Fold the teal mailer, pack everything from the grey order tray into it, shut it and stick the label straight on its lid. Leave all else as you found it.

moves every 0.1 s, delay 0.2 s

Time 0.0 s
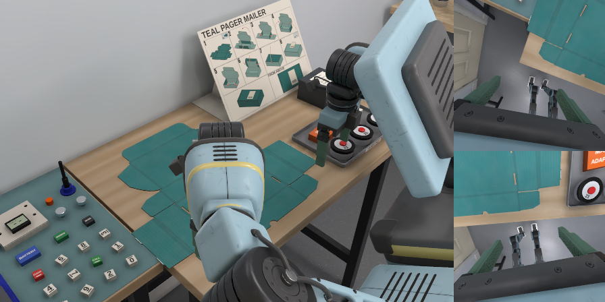C538 R562670462500600500561500579110e612650510 L497668396500600500562500579110e506609319

hold
R500497500 L500497500e502495500
R500491500e501491499 L501491500e506485501
R501483500e502483498 L501482500e510475501
R501476500501500501500e502478497 L500476500501500501500e511471501
R500473500e501476497 L500472500e510471500
R500476499e502478497 L500476499e507474501
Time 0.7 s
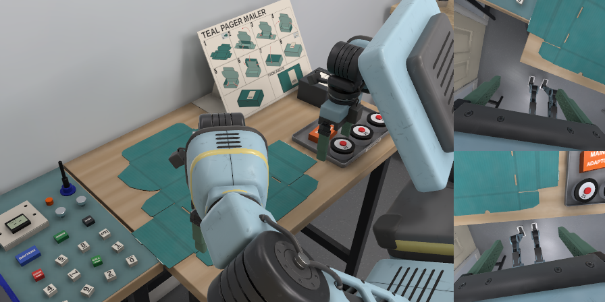C538 R562663462499600500561500579110e612643509 L497661396500600501562500579110e510600319

R500478499e502479497 L500479499e506475501
R500480500e503480497 L500480500e505475502
R500479500e504479497 L500479500e506474502
R500479500e504479497 L500479500e506474502
R500481500e504481496 L500481500e505476503
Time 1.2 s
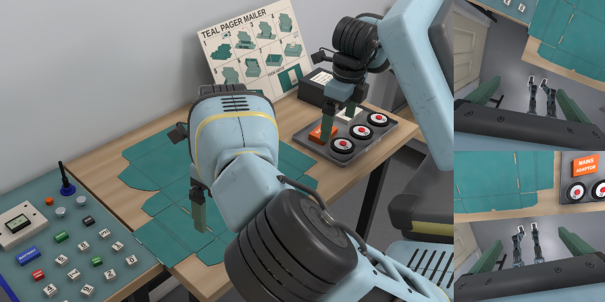C538 R562652461499600500561500579110e613633507 L497649396500600501562500579110e513589320

R500487500e505484496 L500487500e503478504
R499495501499500499500e505489497 L499495501499500499500e501484505
R499501501 L499501501
hold
R500499500
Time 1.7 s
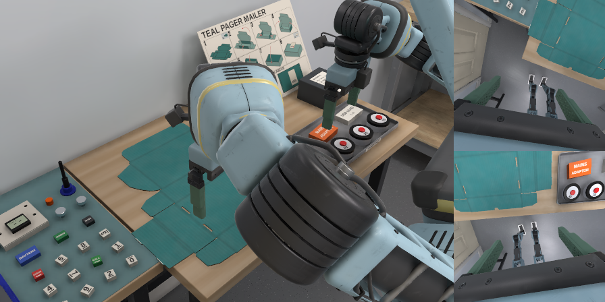C538 R562645461500600500561500579110e615624506 L497642396500600500562500579110e515576321

hold
hold
hold
L499499499
L499498497501499500500
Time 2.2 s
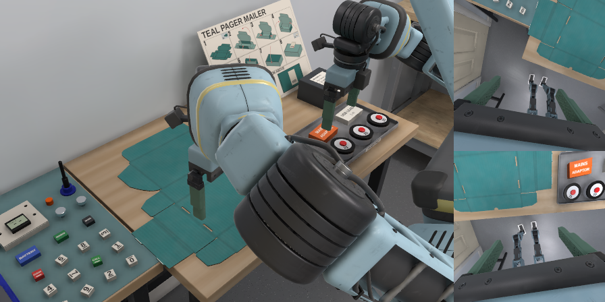C538 R562645461500600500561500579110e615624506 L497643396500600500562500579110e515576322

L499496494501498499500e503498493
L498494492502497499500e505497491
L497493490503496498500e505497487
L497492488503496498500e505498484
L497490486504496498500e507498482
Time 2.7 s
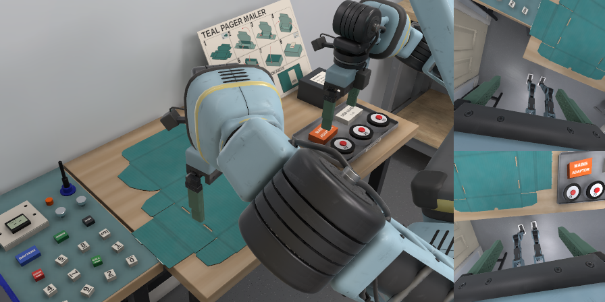C538 R562645462500600500561500579110e616624506 L496641392502600503558496581110e516576317

L498491484504495497500e508500480
L498489482505494496500e509500477
L498488481506493496500e510501475
L497489480507493496500e511503473
L497490478508492495500e511506471
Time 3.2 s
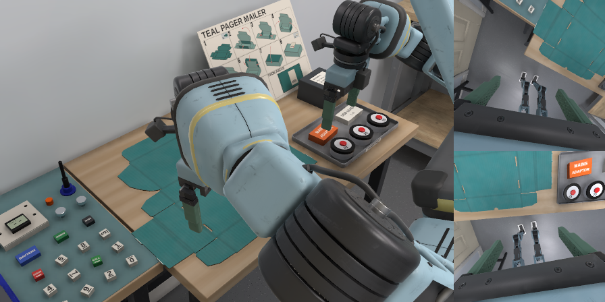C538 R562645462500600500561500579110e616624506 L495635385507599511550487586110e520575308

L496489476509491495500e511509469
L495491475509491495500e510512468
L494494474509491495500e509517468
L493496473510490495500e509521467
L492501473510490494500e507526468
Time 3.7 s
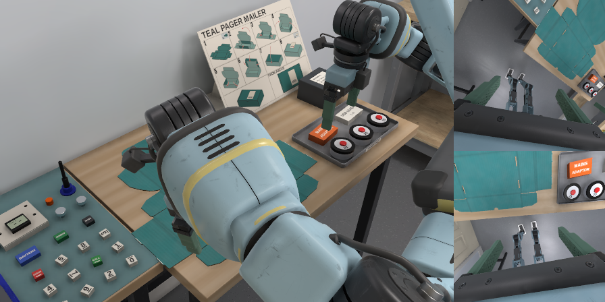C538 R562645462500600500561500579110e616624506 L492630371513594531532466589110e526581288

L491505474509490494500
L490510475509490493500
L491514479508491493500
L492519484508493492500e496542481
L493522490507494491500e492546486
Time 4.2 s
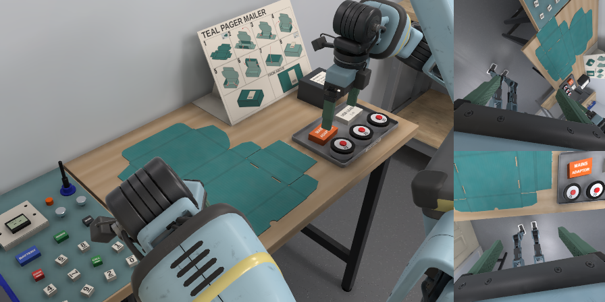C538 R562645461500600500561500579110e616624506 L488632358516586549512449585110e529595275

L495525497506496491500e490545492
L497526505506498491500e488543498
L500525513505500491500e483545505
L501525520504502492500e481543511
L502524525503504494500e478537517
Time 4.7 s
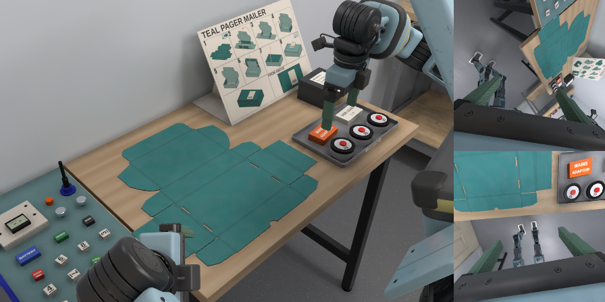C538 R562645461500600500561500579110e616624506 L485646357526574562495437578110e522624269

L502525529501505495500e478534522
L502521533500507498500e476528528
L502522534498508500500e476523531
L501522535497509502500e477517533
L499521535495510504500e478511535
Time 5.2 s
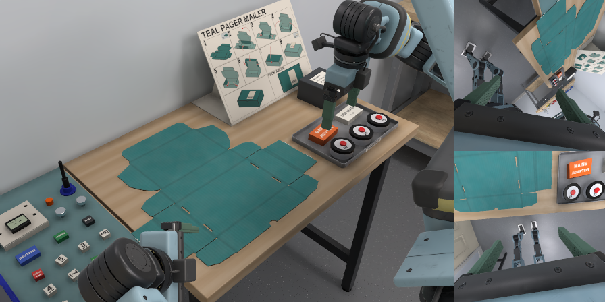C538 R562645461500600500561500579110e616624506 L486658371538571560498436577110e513639279

L498519534494511506500e479505537
L498519533493511508500e480502539
L497517531492510509500e483498537
L496514528492510510500e485493536
L496511525491510512500e487489535
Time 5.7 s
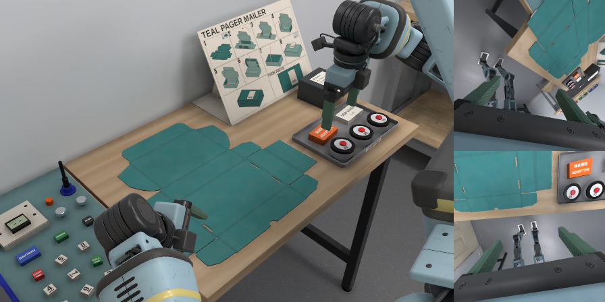C538 R562645462500600500561500579110e615624506 L485669389541580544519446582110e501644299

L495508523491510512500e489487534
L493505521491509512500e491484533
L493503518491508512500e493483531
L492501515492507512500e496484525
L492499513492507512500e497485524
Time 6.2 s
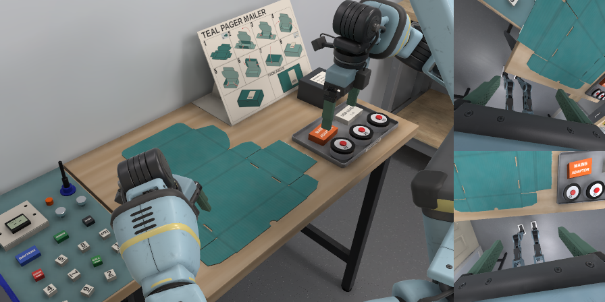C538 R562645462500600500561500579110e615624506 L482674403526594520546469583110e493637321

L492497511493506511500e498485522
L492497509493505510500e499486519
L492495507494504509500e500486516
L493496506495503508500e500488514
L494495505496502507500e501490510
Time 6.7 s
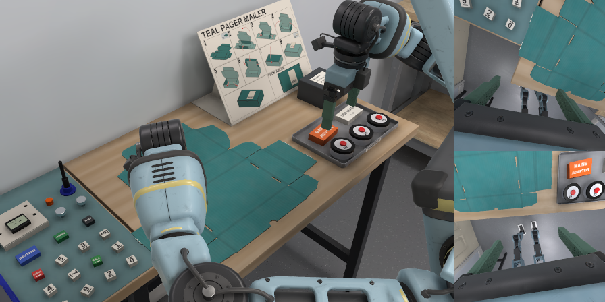C538 R562645462500600500561500579110e615624506 L477673409509599505559491580110e493629332

L496497503497502505500e501492507
L497496503498501504500e501493505
L498499501
hold
hold
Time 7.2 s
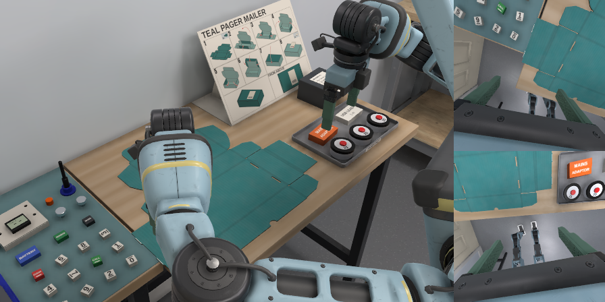C538 R562645462500600500561500579110e616624506 L475671410500600500561500579110e493625336

hold
B500501499
B501506493
B504514483
B506522473
B507526469
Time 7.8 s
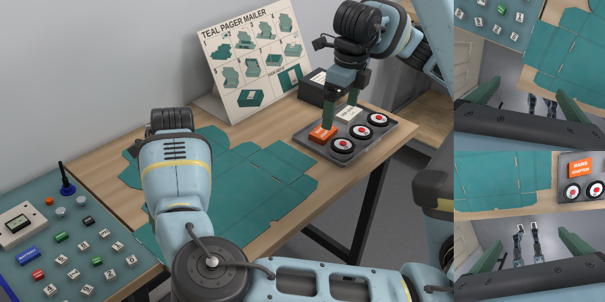C538 R562645462500600499562501578110e617624504 L475671412500600500562500578110e490625338

B507525470
B505519476
B503511486
hold
hold
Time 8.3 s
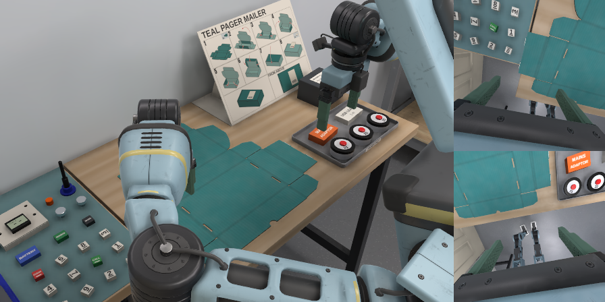C538 R560645460500600500570500572110e619624498 L468671418500600500570500572110e479625343

hold
hold
hold
R482515504498500502482e501498500 L518508495502500502478
R466530509496500504463e501495500 L536515491504501504460
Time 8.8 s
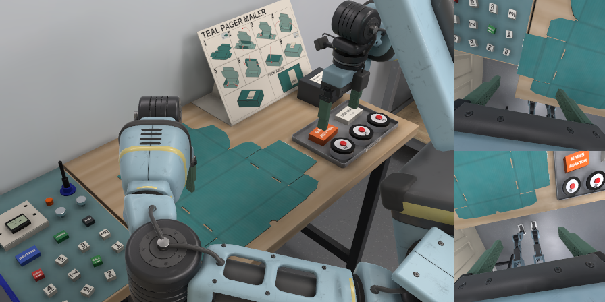C538 R561645460500600500570500571110e619624498 L469671419500600500570500571110e478625344

R460536511495501506500e498497499 L543519490505501505460
R459535511494501506467e493506498 L543518490505501505460
R459535512495501506500 L543517490505501504464
R459537511495501506477 L543519490505501504460
R459536511495500506500 L542518489505501504470
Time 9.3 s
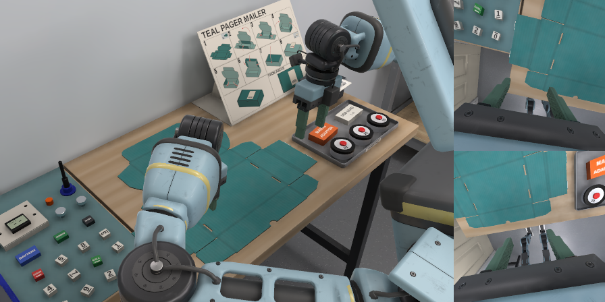C538 R545659464493599492570510570060e618624497 L486678415493599507571500570066e477628336

R459536511495500507478 L543518489505501504463
R459537510495501507500 L543518490505500505500e500507508
R459537510495501506477 L540517491505500504500e501507512
R459536511495501506500 L525510494503501502500
R462534510495501506500
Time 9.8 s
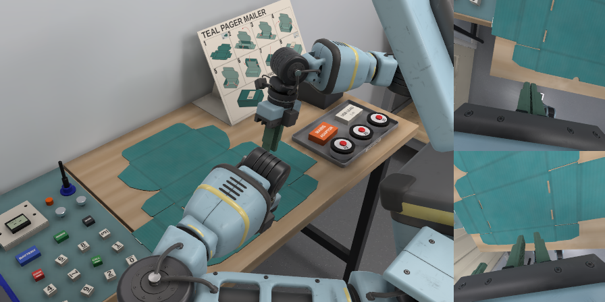C538 R523678470483597482569525568019e608636493 L509689409484597516572500570000e476633336

R476522506
hold
hold
R500500500 L501500500
hold
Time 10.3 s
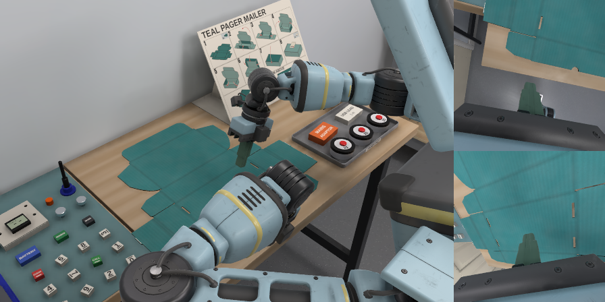C538 R508692474476594476568534565000e598643486 L515691408482597519572500569000e477634338

hold
hold
R499512499
R498524498
R498529498
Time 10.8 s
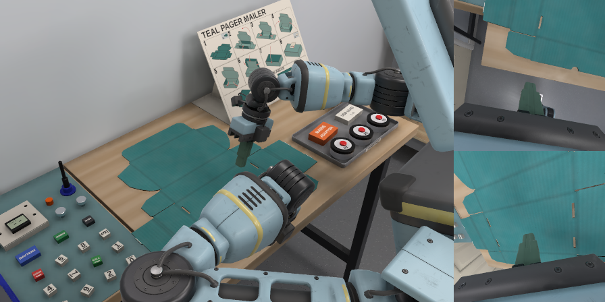C538 R508692474476594477568534565000e598643486 L515691408482597519572500569000e477634338

R498527498
R499525499
R500521500
R500511500
hold
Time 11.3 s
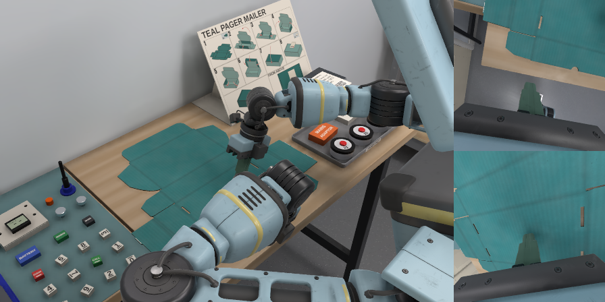C538 R507705473476594476568534565000e597650483 L515691408482597519572500569000e477634338

hold
hold
R504505494
R508505488
R511506485
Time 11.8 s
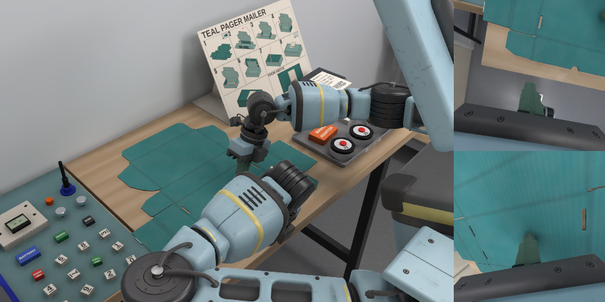C538 R507707473475594477568534565000e598651483 L515691408482597519572500569000e477634338

R512506484
R511506483
R511506483
R511506484
R512506484
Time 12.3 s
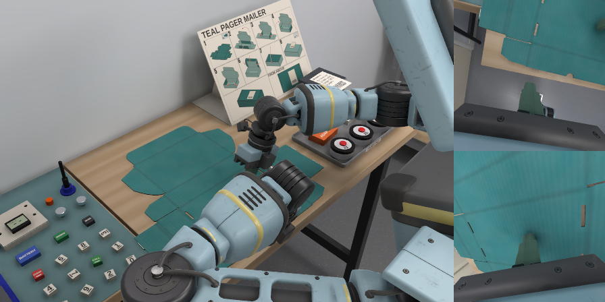C538 R512707466475594477568534565000e602652486 L516691408482597519572500569000e477634338

R512506483
R512506483
R511506483
R511507484499499499500
R508506489
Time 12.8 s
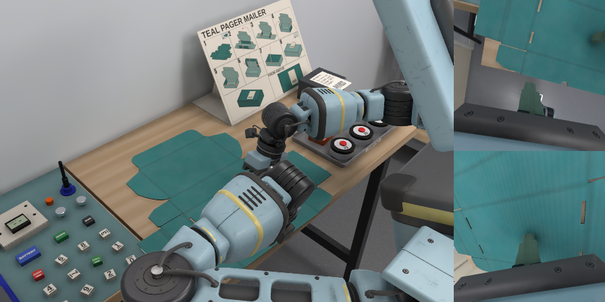C538 R517707459474594477568534565000e606653488 L516691408482597519572500569000e477634338

hold
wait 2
R502507498
R502510498
R502513498
R502515498
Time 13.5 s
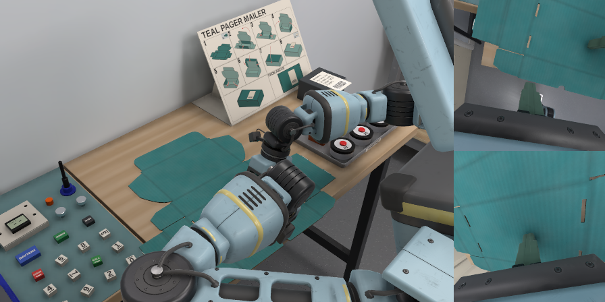C538 R519707456474594477567535565000e607653489 L516691407482597519572500569000e477634338

R502515498
hold
hold
R502516498 L506513498
R502517498 L512526496501500501500
R502518498 L510532498505501504500
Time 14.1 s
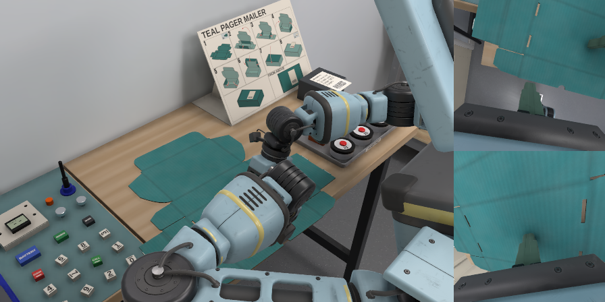C538 R519707456474594476567535565000e607654489 L516692407482597519572500569000e477634338

L505533500508503507500
L501535501510504509500e503523498
L498532502510504509500
L494518507506502505500
L490502511
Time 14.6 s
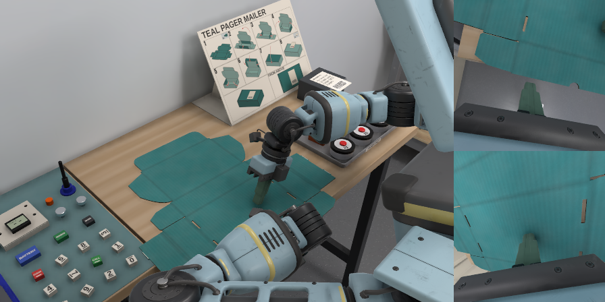C538 R519707456474593476567535565000e608654489 L520711406471590532576500565000e478648339

L491488509501500500500
L494481505
L493477507
L490478510e498483503
L487479514
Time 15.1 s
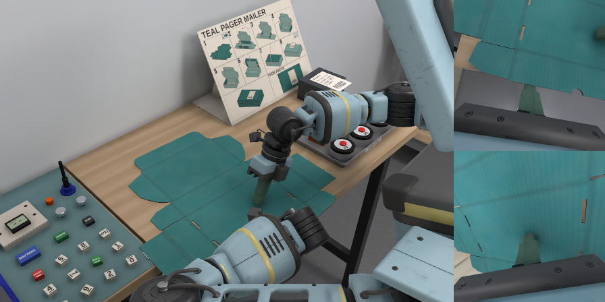C538 R519707456473593476567535565000e608654489 L517707409471589534576500565000e478646339

L484483518
L482487520
R503519497 L482491520500500501500
L482495521
L481499521
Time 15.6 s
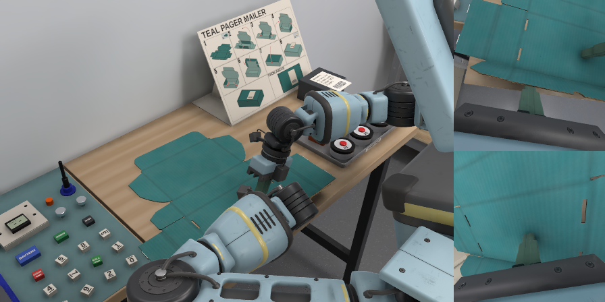C538 R518707456473593477567536565000e608654489 L511698417471589534576500565000e477639341

L481504520
L483509519500500499500e501500507
L485515516495500496500
L488518513490500492500
L491517509488500490500
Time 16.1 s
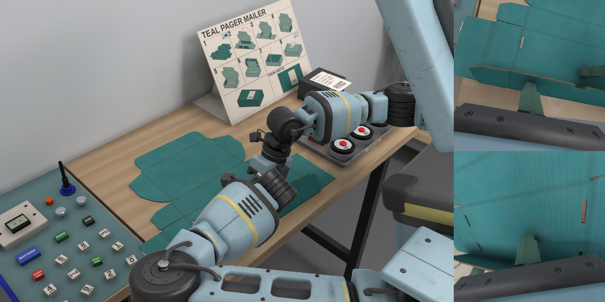C538 R518707456473593477567536565000e608654489 L504700425472590533576500565000e478639343

L493517507489500491500
L493517506493500494500
R503520497 L494515505498500498500
L496509502507499506500
L500501499513499511500
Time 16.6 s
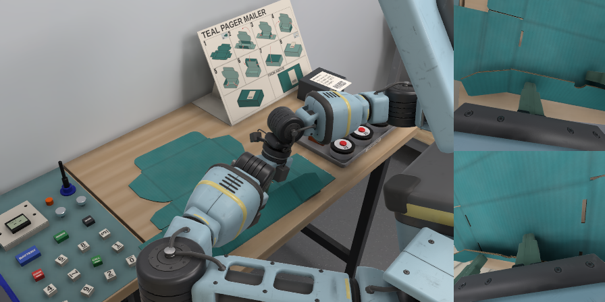C538 R518707456472593477567536565000e608654489 L502702427484597518576500565000e479638349

L506492492512500510500
L513486485508500506500e497494486
L517490479e498494489
R503519498 L517497476e498498488
L506502470498500499500
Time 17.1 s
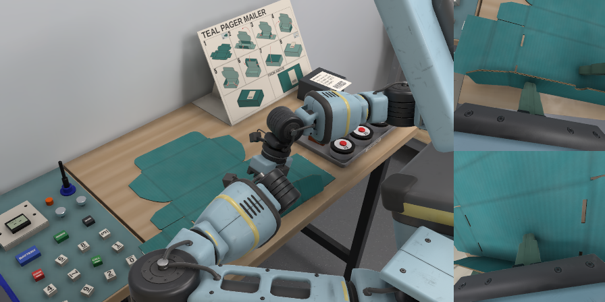C538 R518707456473593476567536565000e608654489 L507698421470589535576500565000e477638342

L493504466497500497500
L480508468496500497500
L472512475496500497500
L468516485497500497500
L467517495497500497500e502500482
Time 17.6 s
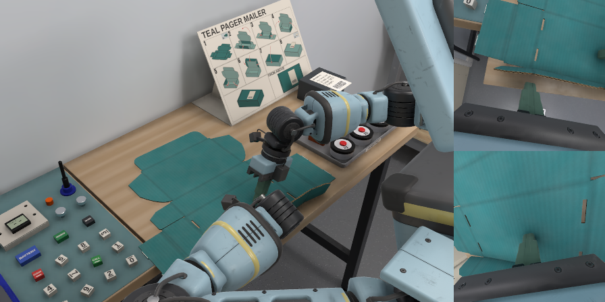C538 R518707456473593476567536565000e608654489 L502701405474592530576500565000e477638324

L470510506496500497500e500497499
L475501514495500496500e498494511
L481497520491500493500e497492525
L487497524487500489500
L495496527486500488500
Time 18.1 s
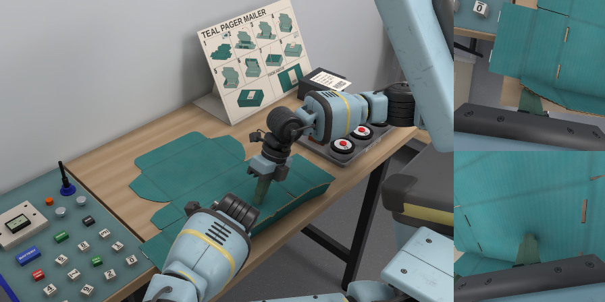C538 R518707456473593476567536565000e608654489 L489704407480595524576500565000e477637322

L502495527487500489500
L509496526490500491500
L515499523493500494500
L519502518
L522503514499500499500
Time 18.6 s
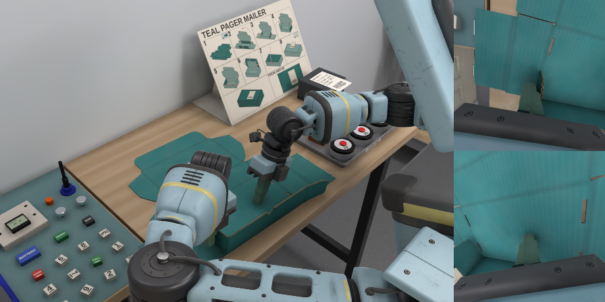C538 R518707456473593476567536565000e608654489 L490702421499600502576500565000e477635343

L524504508e503499512
L525505502
L520504499
L514504497
L506502498
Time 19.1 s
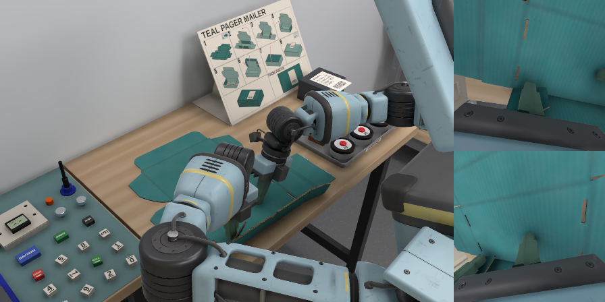C538 R518707456473593476567536565000e608654489 L503703425500600500576500565000e480635353

L499501499
L483499502
L466497502
L460497493501500501500
L461498483
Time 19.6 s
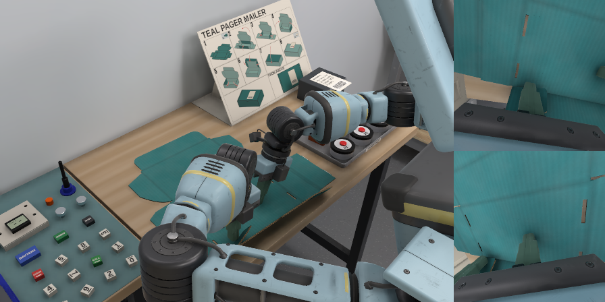C538 R518707456473593476567536565000e608654489 L498702424500600500576500565000e479636352

L459497483e495495475
L455496490e498494485
L453498503e500498500
L453502514e502502515
L456506521499500499500e505505527
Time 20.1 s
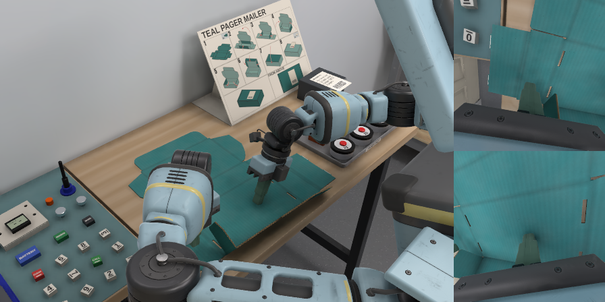C538 R518707456473593477567536565000e608654489 L475700419499600501576500565000e477634343

L458505525
L465508527499500500500
L470510527
L478508522
hold
